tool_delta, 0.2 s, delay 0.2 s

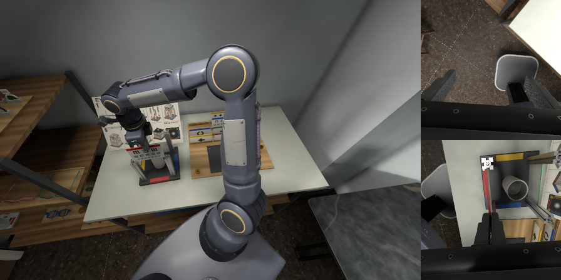R -242 491 351, 0 100 0, -19 0 98, 2. L -548 428 36, 0 100 0, 74 0 67, 110. Base. Head -42 52. Camera 1602, 0 79 62, 100 0 0

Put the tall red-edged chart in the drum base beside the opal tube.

R500500509500500500498 B500500500
